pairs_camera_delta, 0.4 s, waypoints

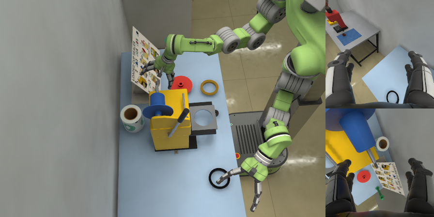R -27 -148 1438, -32 45 83, -90 -43 -11, 126, tips 19 -74 147, 18 74 146, -18 74 147, -18 -74 147. L 273 311 1106, -50 83 26, -74 -56 37, 126, tips 18 74 147, 18 -74 147, -18 -74 147, -18 74 147. Base. Camera 1667, -7 -48 -87

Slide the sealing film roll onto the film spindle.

R: position x=-22 y=-83 z=+30 rotation rx=-17.6 ry=+3.6 rz=+13.9 thumb thumb_x=+0 thumb_y=+0 thumb_z=+0 middle middle_x=+0 middle_y=+0 middle_z=-1 ring ring_x=+0 ring_y=+0 ring_z=-1 | L: position x=+1 y=+1 z=+0 rotation rx=-0.1 ry=-0.1 rz=-0.1 middle middle_x=+0 middle_y=+0 middle_z=+0 | base forward=+0 left=+0 turn_left=+0.0
